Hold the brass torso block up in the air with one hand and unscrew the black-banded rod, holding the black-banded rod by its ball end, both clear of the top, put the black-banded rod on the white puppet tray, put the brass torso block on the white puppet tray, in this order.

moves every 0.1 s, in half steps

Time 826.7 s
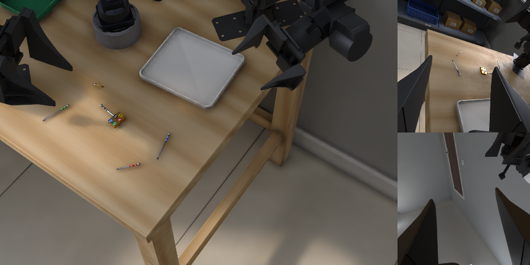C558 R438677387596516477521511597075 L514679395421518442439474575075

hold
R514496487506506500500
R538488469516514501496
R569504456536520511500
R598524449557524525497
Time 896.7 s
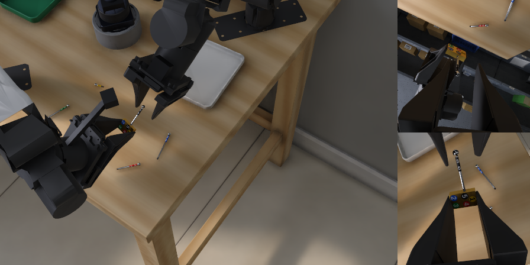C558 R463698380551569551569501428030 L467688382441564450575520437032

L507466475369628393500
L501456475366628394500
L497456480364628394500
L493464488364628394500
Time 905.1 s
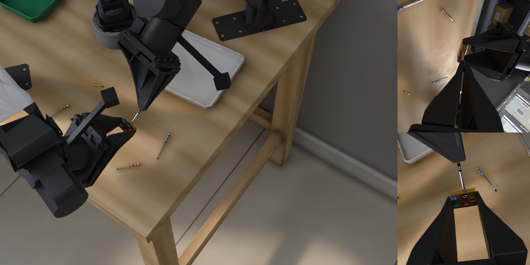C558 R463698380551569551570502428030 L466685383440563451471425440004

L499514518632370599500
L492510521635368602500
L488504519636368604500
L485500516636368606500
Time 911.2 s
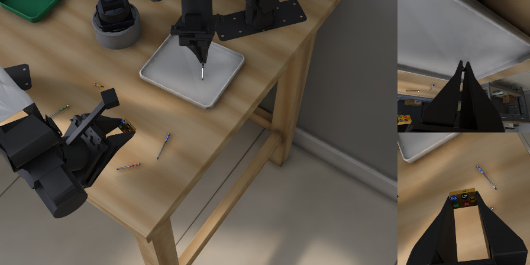C558 R463698380551569551569502428030 L490711427495585447599499489014

L505526504497498497500
hold
hold
hold
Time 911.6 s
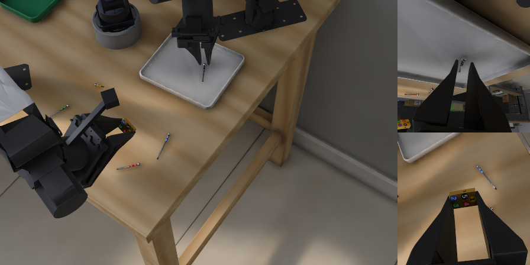C558 R463698380551569551569502428030 L490713428496585447599498489015

L501508496
hold
L503504497498498499500
L512484503499498496500
L519462508500498494503
L518436509
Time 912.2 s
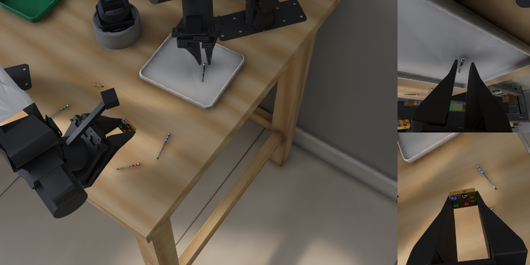C558 R463698380551569551569502428030 L491713428497585448599497489018

L506412500497496497503
L486408461496480501500
L480422417496462501504
L487444367498446501500
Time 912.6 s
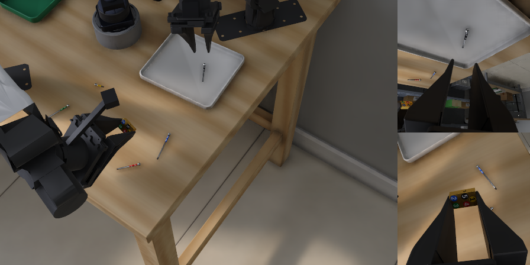C558 R463698380551569551569502428030 L489701425498585447600499493025

L500460329497438503503
L534470320496434505500
R507496504503496497500 L565472325496432505503
R512506510493482504500 L603474353499434504500
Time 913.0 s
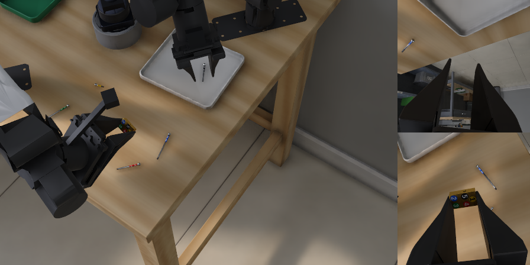C558 R463698380551569551569502428030 L494697402517585450596497528031

R520520518479466515500 L635476385504434499504
R538526534463442520500 L658480417507434498500
R549532552450422523500 L667480442509436498500
R557532571441406523500 L668482466511438499500
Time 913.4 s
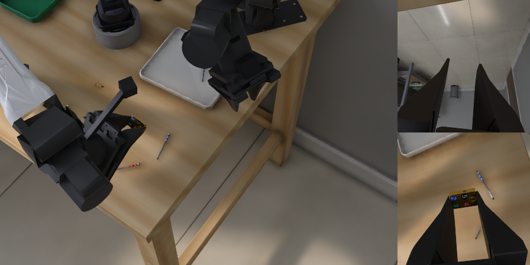C558 R469699383539577551581498441030 L515694385534584458580498560035

R555530585436396521500 L661482484510442501504
R545528596434390518500 L639482501508450502500
R532528603433388516500 L618484511506458502500
R517526607432386513500 L589486517505468504500
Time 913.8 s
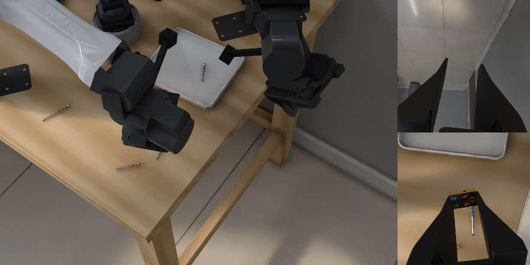C558 R480701397515591538599489487030 L538691383545585471559497581039

R506524610431388509500 L564490517505478504500
R497514612431392501500 L536492511503486503500
R495504611435398494500
R492512591450420492500
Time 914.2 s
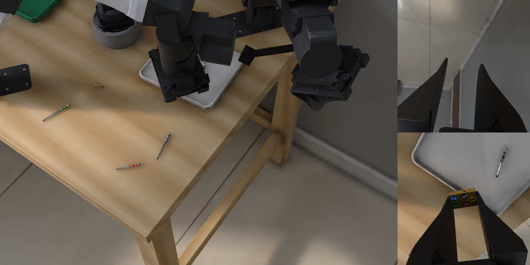C558 R483703417501599514592494540030 L547690385547585477550496587039

R490522564467444492500
R489532530480468496500
R482542503489486503500
R487532488
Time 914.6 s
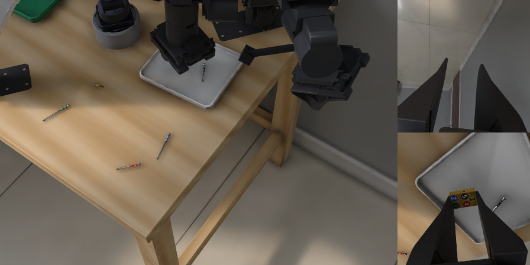C558 R480707427499600503580500560030 L547690386547585477549496587039

R495518490
hold
hold
R513512500502498486500
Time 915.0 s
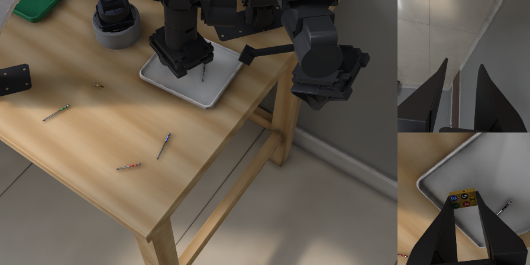C558 R480709427498600502580501560030 L547690386547585477549496587039

R522520504507498477500
R519528506509498478500
R515524506
R512520503508498486500
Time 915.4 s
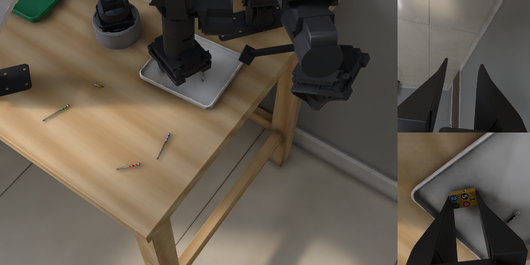C558 R479716427500600503580498561030 L547690386547585477549496587039

R504518499507498492516
R502520499
hold
R495520496
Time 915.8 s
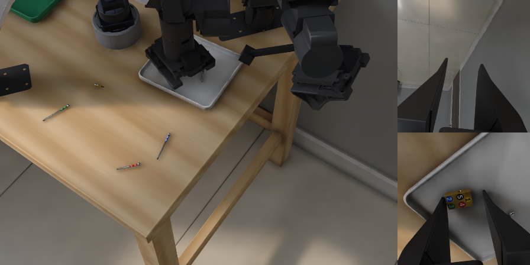C558 R480716428504600505579494561046 L547690386547585477549496587039

hold
hold
R493482496499498502500
R493446496502498501503
R504410493504500493500
